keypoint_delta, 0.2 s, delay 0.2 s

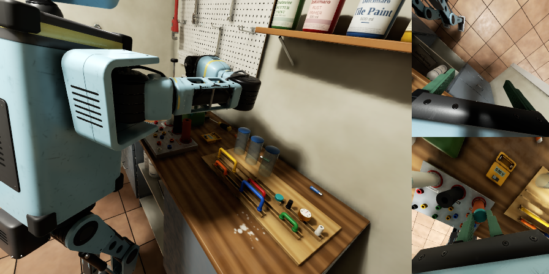R -27 351 845, 0 100 0, 97 0 -23, 28. L -689 338 914, 1 100 0, -91 1 42, 110. Base. Camera 538, 6 50 86, 99 -12 0

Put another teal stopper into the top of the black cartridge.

R437507557512499497487499503 L500500500500500500500500500 B500500500
